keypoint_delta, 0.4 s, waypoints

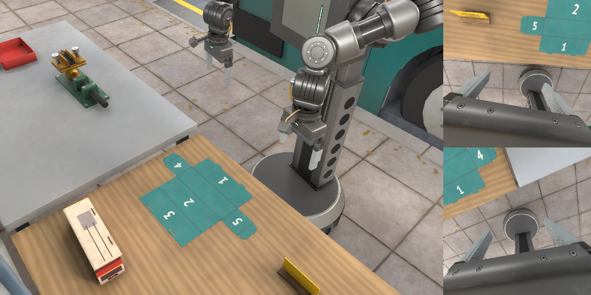R -8 689 1102, 0 100 0, -53 0 85, 110. L 206 680 704, 0 100 0, -53 0 85, 110. Base. Camera 1741, 0 69 73, 100 0 0

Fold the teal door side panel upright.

R500501497500500501500500501 L501501497500499501500499501 B536503586
